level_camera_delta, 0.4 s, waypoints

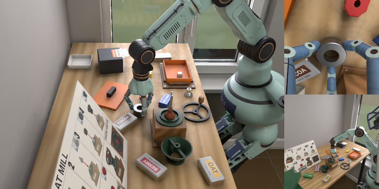R 13 769 950, 0 100 0, 96 0 -26, 50, tips 0 -32 146, 27 16 146, -30 17 146. Base. Camera 792, 2 59 81, 100 -3 0

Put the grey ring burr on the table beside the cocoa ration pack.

R500500500500500500516t500490500i510506500m492505500 B500500500
